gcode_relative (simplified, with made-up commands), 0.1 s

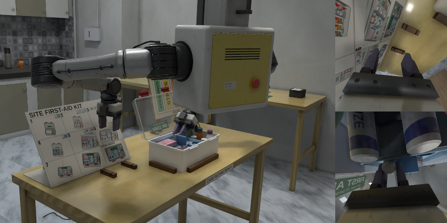R 369 -93 112, -23 67 -70, -95 -32 1, 24. L 420 234 178, 0 0 -100, -87 -50 0, 57. Base. Camera -896 827 588, 81 -54 -23, -55 -83 3

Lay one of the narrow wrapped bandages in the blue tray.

T1 G91 G1 X0.0 Y0.0 Z-2.5 A0.0 B0.0 C0.0 S0.0
